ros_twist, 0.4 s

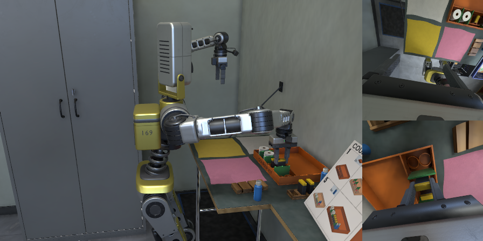R 520 -93 78, 0 0 -100, -100 -5 0, 36. L 310 258 388, 0 0 -100, 0 -100 0, 110. Base. Camera -30 -1273 674, 8 95 -31, 100 -9 -1

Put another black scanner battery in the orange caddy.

right_twist: {linear: {x: 0.000, y: 0.000, z: -0.012}, angular: {x: 0.00, y: 0.00, z: 0.00}}
right_gripper: {position: 0.030}
left_twist: {linear: {x: 0.000, y: 0.000, z: 0.000}, angular: {x: 0.00, y: 0.00, z: 0.00}}
left_gripper: {position: 0.110}
cmd_vel: {linear: {x: 0.000, y: 0.000}, angular: {z: 0.000}}
